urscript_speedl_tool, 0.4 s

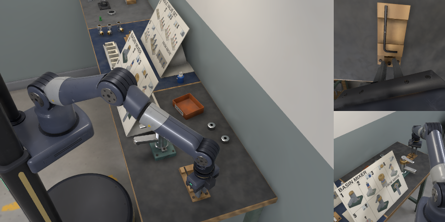R 115 961 587, 0 100 0, 78 0 63, 19. Base. Camera 1870, 0 69 72, 100 1 0

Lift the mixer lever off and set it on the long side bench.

speedl(in_tool([0.004, 0.000, -0.052, -0.03, 0.01, 0.02]), a=5)
rq_move(117)
set_base([0.000, 0.000, 0.000])
